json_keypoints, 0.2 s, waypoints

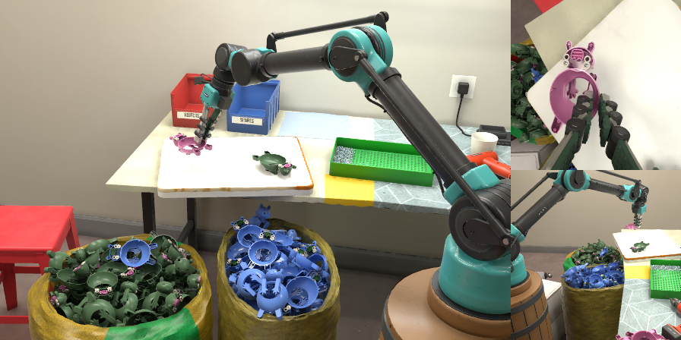R 936 -601 800, 34 6 -94, -57 -78 -26, 8. Camera 462 1067 1540, 17 -88 -44, -98 -19 2
{"arm": {"points": [894.6, -608.2, 912.9, 943.7, -589.9, 804.0, 927.5, -612.0, 796.7]}}

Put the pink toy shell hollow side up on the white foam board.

{"arm": {"points": [869.9, -654.3, 912.0, 918.9, -640.5, 802.8, 906.3, -655.0, 797.2]}}
